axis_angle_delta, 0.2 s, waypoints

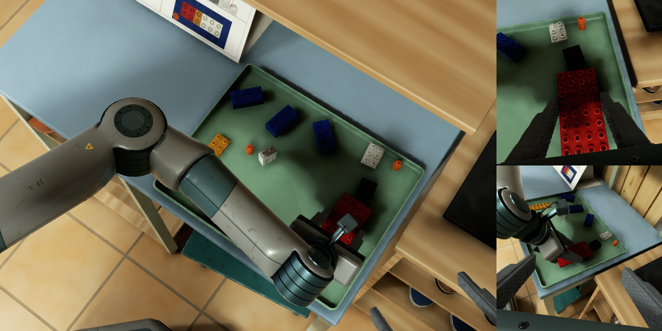R 529 -356 243, 41 64 -65, 84 -54 0, 128. L 616 -194 30, 60 1 -80, 2 -100 0, 63. Camera 293 -239 1140, 27 22 -94, 59 -81 -2

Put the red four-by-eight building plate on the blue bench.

right position: 0.0 0.0 0.0; rotation: -0.82 -0.56 -0.13 0.1
left position: 0.2 2.2 4.1; rotation: 0.01 0.01 -1.00 5.0; gripper: 5.3
